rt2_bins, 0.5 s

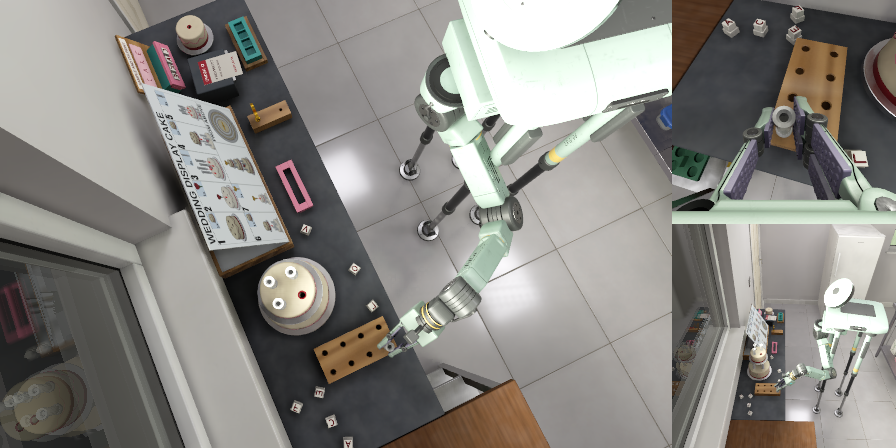R 495 533 80, 65 30 -70, 42 -91 0, 21. Base. Camera 610 451 1287, -5 -21 -98, -97 25 0

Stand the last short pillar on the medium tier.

0 144 112 205 128 128 128 230 128 128 128
